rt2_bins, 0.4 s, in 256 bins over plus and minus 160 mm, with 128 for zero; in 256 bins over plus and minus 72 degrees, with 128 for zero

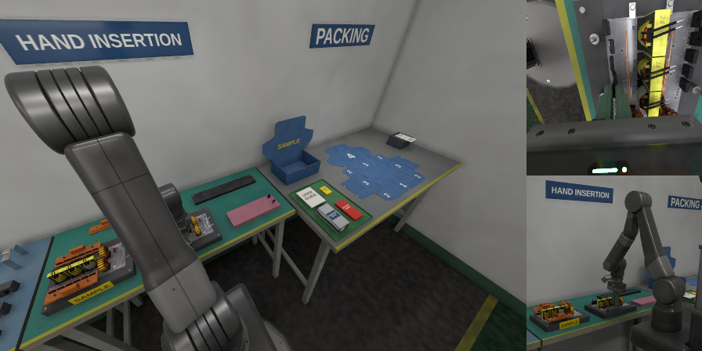R 419 -5 60, 0 0 -100, 100 -1 0, 4. Base. Camera -95 -45 701, 67 -41 -62, -52 -85 0

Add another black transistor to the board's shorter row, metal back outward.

0 128 129 128 128 128 128 212 128 128 128
